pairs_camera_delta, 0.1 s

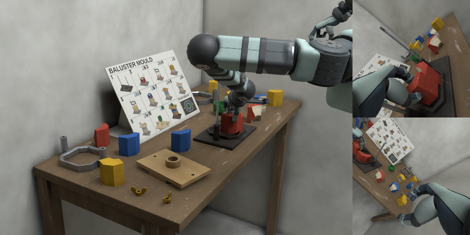R 572 -289 1519, -1 93 36, -81 -22 54, 43, tips 13 11 104, 20 67 105, 5 67 105, -8 34 55. L 204 -2 1405, -4 82 58, 20 57 -80, 24, tips 13 -21 104, 20 -57 105, 6 -57 105, -8 -36 47. Base. Camera 598, 0 -93 -36

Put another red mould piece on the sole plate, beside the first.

R: position x=+0 y=+0 z=+0 grip=+1 thumb thumb_x=+0 thumb_y=+0 thumb_z=+0 index index_x=+0 index_y=+0 index_z=+0 middle middle_x=+0 middle_y=+0 middle_z=+0 ring ring_x=+0 ring_y=-1 ring_z=-1 | L: position x=+0 y=+3 z=+1 rotation rx=+0.4 ry=-0.5 rz=-0.2 grip=-15 thumb thumb_x=+2 thumb_y=-24 thumb_z=-8 index index_x=-1 index_y=+11 index_z=-4 middle middle_x=-1 middle_y=+12 middle_z=-5 ring ring_x=+0 ring_y=+0 ring_z=+0
